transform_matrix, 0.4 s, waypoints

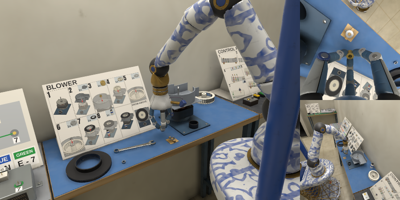R 407 234 881, 0 1 -100, -28 96 1, 14, tips 0 -15 145, 13 8 145, -13 7 146. Base. Camera -359 518 1351, 88 -28 -39, -33 -94 -7
matrix: -0.960 -0.281 -0.001 0.407 -0.281 0.960 0.006 0.234 -0.001 0.006 -1.000 0.881; gripper: 0.014; thumb: 0.000 -0.015 0.145; index: 0.013 0.008 0.145; middle: -0.013 0.007 0.146
base: 0.000 0.000 0.000

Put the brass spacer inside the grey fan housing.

matrix: -0.983 0.184 -0.003 0.442 0.184 0.983 0.008 0.196 0.004 0.007 -1.000 0.979; gripper: 0.000; thumb: 0.000 -0.006 0.141; index: 0.003 0.001 0.140; middle: -0.002 0.000 0.140
